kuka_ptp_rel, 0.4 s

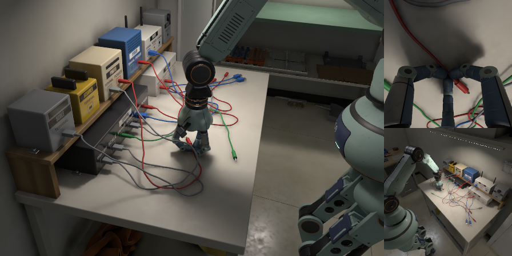R joints -19 49 95 -4 31 61, 493 180 -1, 0 0 -100, 78 -63 0, 5, tips 0 -11 132, 9 6 132, -9 5 132. Torso joints 307. Base. Camera 332 929 565, 18 -82 -54, -97 -25 4

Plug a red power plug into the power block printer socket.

PTP_REL {A1 0.00, A2 0.05, A3 -0.10, A4 0.01, A5 0.07, A6 -0.01}
GRIP(0.0)
SET_thumb({thumb_x 0.0, thumb_y 0.0, thumb_z -0.4})
SET_index({index_x 0.6, index_y 0.0, index_z 0.0})
SET_middle({middle_x 4.2, middle_y -2.8, middle_z -0.1})
